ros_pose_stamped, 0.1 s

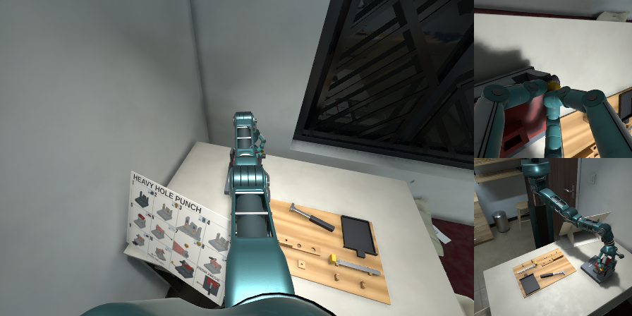R 675 311 153, 40 -38 -84, -30 -91 27, 10, tips 0 -17 151, -4 -2 140, -16 9 151. Base. Head 34 46. Camera 97 46 742, 58 39 -71, 56 -83 0
pose: {position: {x: 0.6753, y: 0.3109, z: 0.1534}, orientation: {x: 0.951, y: -0.117, z: 0.229, w: 0.171}}
gripper: {position: 0.0102}
thumb: {thumb_x: 0.0000, thumb_y: -0.0174, thumb_z: 0.1509}
index: {index_x: -0.0040, index_y: -0.0023, index_z: 0.1399}
middle: {middle_x: -0.0158, middle_y: 0.0091, middle_z: 0.1510}
base: {forward: 0.0000, left: 0.0000, turn_left: 0.000}
head: {pan: 0.596, tilt: 0.794}

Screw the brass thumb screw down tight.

pose: {position: {x: 0.6766, y: 0.3095, z: 0.1535}, orientation: {x: 0.951, y: -0.115, z: 0.229, w: 0.173}}
gripper: {position: 0.0192}
thumb: {thumb_x: 0.0000, thumb_y: -0.0249, thumb_z: 0.1514}
index: {index_x: 0.0095, index_y: 0.0052, index_z: 0.1465}
middle: {middle_x: -0.0219, middle_y: 0.0127, middle_z: 0.1515}
